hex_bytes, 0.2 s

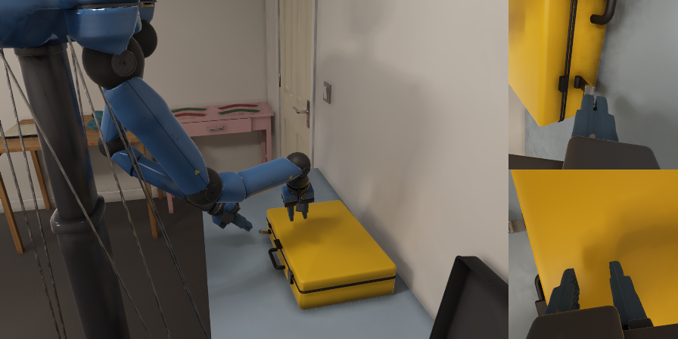R 119 675 1168, 4 94 33, 98 -9 15, 35. L -50 743 1218, 74 66 12, -65 75 -11, 2. Base. Camera 831, -1 40 92, 100 4 0

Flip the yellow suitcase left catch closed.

94F82E8D089A889825A177C288885B8967FE7FDFFC800800800
